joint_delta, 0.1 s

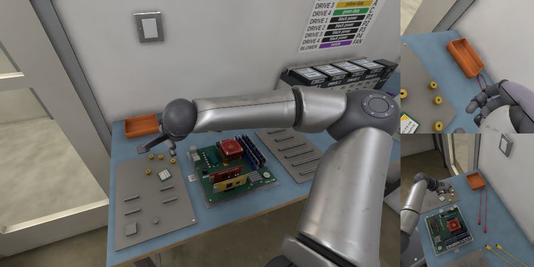R joints 144 54 49 122 82 64 -109, 478 -145 94, 0 1 -100, 100 -9 0, 13, tips 14 21 90, 14 57 91, 5 37 62, -8 34 55. Torso joints 652. Base. Head -30 42. Camera 123 -43 476, 64 -37 -67, -50 -87 0

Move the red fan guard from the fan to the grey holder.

R559630456531482546417501t500500500i500500500m499500500r500500500 B500500500 E499500
